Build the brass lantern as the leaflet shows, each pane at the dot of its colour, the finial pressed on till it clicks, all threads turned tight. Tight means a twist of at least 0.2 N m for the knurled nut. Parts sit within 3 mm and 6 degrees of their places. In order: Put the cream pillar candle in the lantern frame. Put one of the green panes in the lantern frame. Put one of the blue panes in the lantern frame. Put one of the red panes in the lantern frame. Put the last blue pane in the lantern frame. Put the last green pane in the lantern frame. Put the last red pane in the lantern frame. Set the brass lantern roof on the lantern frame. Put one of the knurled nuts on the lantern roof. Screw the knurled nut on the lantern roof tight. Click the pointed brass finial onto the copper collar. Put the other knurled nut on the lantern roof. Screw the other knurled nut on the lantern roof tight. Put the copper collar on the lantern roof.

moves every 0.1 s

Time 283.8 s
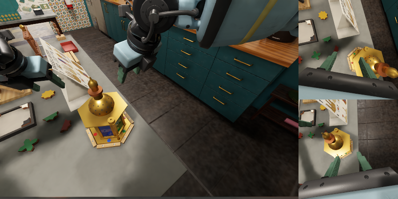C548 R488561327467589531571501571052e580511290 L418572329494591542599500514068e361539259 E500547

R564507501499519499500
R565508500499520499500
R567509500499520499500
R565508500499519499500
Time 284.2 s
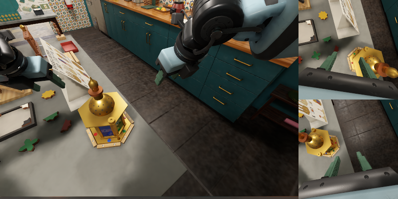C548 R517564326478590539588501547052e602512281 L418573329494591542599500514068e361539259 E500547

R565508501499519499500e541505473
R565508501499519499500e539507471
R566507500499520499500e538512470
R565507499499520499500e535515470
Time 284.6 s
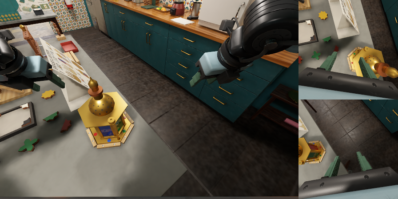C548 R542567326489590542597501522052e620516268 L418572329494591542599500514068e361539259 E500547

R566508499499519499500e532515468
R565508500499519499500e529514467
R562508500499519499500
R549506499500515499500
